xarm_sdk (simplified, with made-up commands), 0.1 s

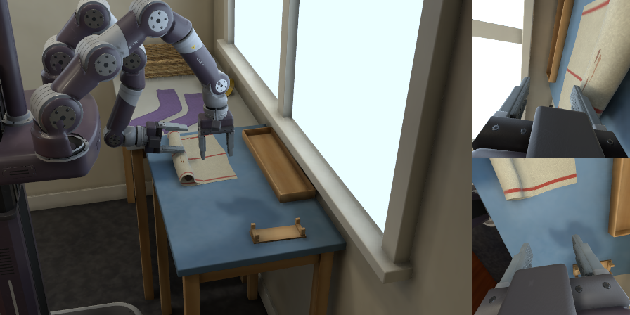R 477 -50 155, 1 0 -100, 100 1 1, 70. L 407 190 82, 99 1 -17, -17 0 -99, 70. Base. Camera 199 -1507 989, 20 84 -50, 98 -22 1
right.set_servo_cartesian([477.2, -50.4, 155.2, 179.4, -0.1, 90.6])
right.set_gripper_position(636)
left.set_servo_cartesian([407.2, 189.5, 82.5, -99.7, 0.1, -89.7])
left.set_gripper_position(635)
base.move(0.0, 0.0, 0.0)

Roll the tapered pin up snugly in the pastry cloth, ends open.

right.set_servo_cartesian([476.6, -50.6, 155.1, 179.5, -0.1, 90.6])
left.set_servo_cartesian([436.1, 189.6, 78.6, -99.3, -0.1, -89.7])
left.set_gripper_position(648)
base.move(-0.1, -0.2, 0.0)
